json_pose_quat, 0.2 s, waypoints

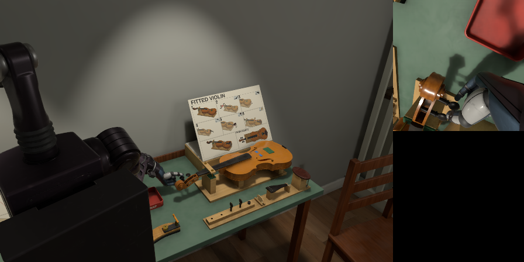R 329 -550 68, -50 -86 -8, 13 2 -99, 13, tips 13 21 105, 12 55 106, 5 37 59, -8 34 52, -18 33 47. Base. Camera -533 97 903, 66 -57 -49, -66 -75 -1
{"arm": {"position": [0.329, -0.550, 0.068], "rotation": [0.139, -0.227, -0.699, 0.664], "gripper": 0.013, "thumb": [0.013, 0.021, 0.105], "index": [0.012, 0.055, 0.106], "middle": [0.005, 0.037, 0.059], "ring": [-0.008, 0.034, 0.052], "little": [-0.018, 0.033, 0.047]}, "base": [0.000, 0.000, 0.000]}

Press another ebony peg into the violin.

{"arm": {"gripper": 0.010, "thumb": [0.013, 0.024, 0.105], "middle": [0.005, 0.037, 0.061], "ring": [-0.008, 0.034, 0.054], "little": [-0.017, 0.032, 0.048]}, "base": [0.000, 0.000, -0.001]}
